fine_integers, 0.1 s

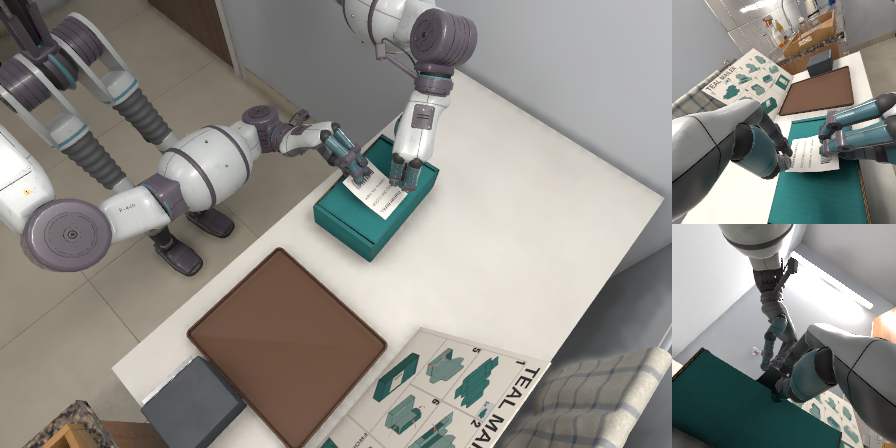R 688 130 103, 93 -9 -35, 35 0 94, 0, tips 22 50 153, 29 67 154, 6 65 155. L 769 150 131, 1 -12 -99, -40 91 -11, 0, tips 21 -49 153, 30 -64 154, 6 -63 154. Base. Camera 914 -289 820, -25 37 -89, 83 55 0
68842,12977,10304,14932,14019,9338,0,2179,5011,15252,2932,6687,15392,610,6532,15462,76938,14954,13087,6402,-30581,1813,0,2068,-4949,15258,2978,-6435,15437,608,-6322,15382,0,0,0

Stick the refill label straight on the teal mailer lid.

68864,12956,10301,14936,14029,9344,0,2205,5906,14955,2913,6057,15147,603,6052,15228,76980,13000,12585,3967,-30687,1531,0,2179,-5124,15226,3034,-6243,15429,591,-6273,15304,3,4,-1
